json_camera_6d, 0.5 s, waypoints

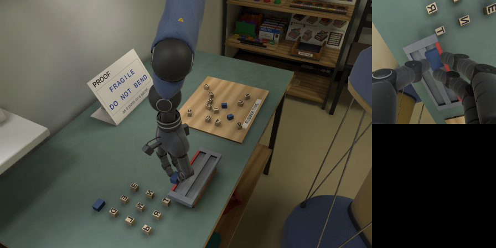R -23 139 863, 10 77 63, -57 -48 67, 9, tips 0 -18 176, 15 19 179, -15 9 175. Camera 797, -4 -75 -66
{"arm": {"position": [-0.023, 0.139, 0.863], "rotation": [-0.818, 0.425, -0.388, -0.567, -0.479, 0.670], "gripper": 0.009, "thumb": [0.000, -0.018, 0.176], "index": [0.015, 0.019, 0.179], "middle": [-0.015, 0.009, 0.175]}}

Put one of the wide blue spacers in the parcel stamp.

{"arm": {"position": [-0.016, 0.144, 0.867], "rotation": [-0.817, 0.433, -0.381, -0.566, -0.474, 0.675], "gripper": 0.000, "thumb": [0.000, -0.009, 0.173], "index": [0.015, 0.005, 0.174], "middle": [-0.015, 0.007, 0.174]}}
